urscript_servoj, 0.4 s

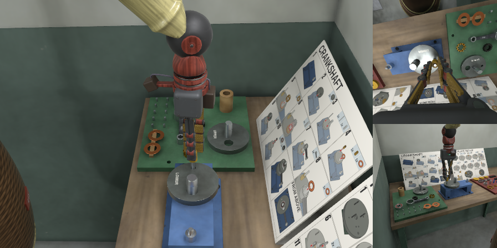R joints 12 19 30 89 0 42 15, 598 -117 150, -1 1 -100, 46 89 0, 17. Torso joints 302. Camera 418 -713 743, 21 74 -64, 95 -31 -4
servoj([0.2069, 0.3311, 0.5249, 1.5525, 0.0074, 0.7378, 0.2660])
rq_move(222)
set_torso([0.302])

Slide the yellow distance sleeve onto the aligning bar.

servoj([0.2078, 0.3434, 0.5330, 1.5502, 0.0074, 0.7186, 0.2648])
rq_move(238)
